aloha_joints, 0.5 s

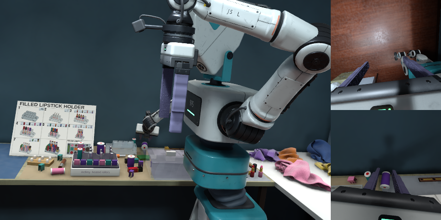R joints 76 104 -119 95 23 -63 131, 196 -811 851, -4 -82 -57, -99 11 -8, 44. L joints 13 136 9 100 140 -101 14, 306 398 1241, 0 0 -100, 0 -100 0, 128. Torso joints 376. Base. Camera 447 1082 1390, -18 -97 -18, -98 17 9
[0.224, 2.376, 0.157, 1.742, 2.440, -1.770, 0.238, 1.00, 1.325, 1.807, -2.084, 1.665, 0.405, -1.100, 2.290, 0.35, 0.376, 0.000, 0.000, 0.000]

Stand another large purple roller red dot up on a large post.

[0.224, 2.376, 0.157, 1.743, 2.440, -1.770, 0.239, 1.00, 1.270, 1.678, -2.203, 1.565, 0.380, -1.038, 2.478, 0.03, 0.376, 0.000, 0.000, 0.000]
